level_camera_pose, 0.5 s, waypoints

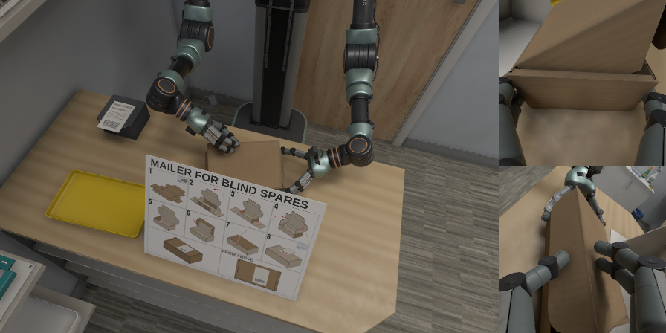R -37 778 570, 81 48 -33, -3 -53 -85, 30, tips 0 -25 143, 12 21 145, -12 23 145. L 106 867 528, -91 41 -5, -6 0 100, 126, tips 0 78 143, 12 -79 144, -12 -77 144. Base. Camera 905, 1 84 53, 100 -1 0
R491694392581548467497447415030t500500500i500500500m500500500 L527717382409541495494500600126t500500500i500500500m500500500 B500500500

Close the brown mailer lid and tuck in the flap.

R491695391579541455496430429003t500514497i500489498m500488498 L527717382409541495494500600123t500486505i500512504m500512505
